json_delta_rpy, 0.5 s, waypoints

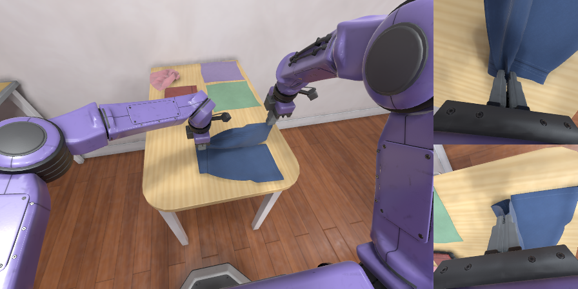R 568 -292 943, 18 1 -98, -98 -2 -18, 2. L 556 -33 872, 18 1 -98, -98 -1 -18, 8. Base. Head -10 50. Camera 127 -14 1383, 63 -11 -77, -18 -98 0

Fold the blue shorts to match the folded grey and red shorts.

{"right": {"position": {"x": -77.2, "y": -1.7, "z": -43.3}, "rotation": {"roll": 0.9, "pitch": -5.7, "yaw": -2.7}}, "left": {"position": {"x": -28.1, "y": -1.1, "z": -17.2}, "rotation": {"roll": 0.1, "pitch": -14.2, "yaw": 0.0}}}
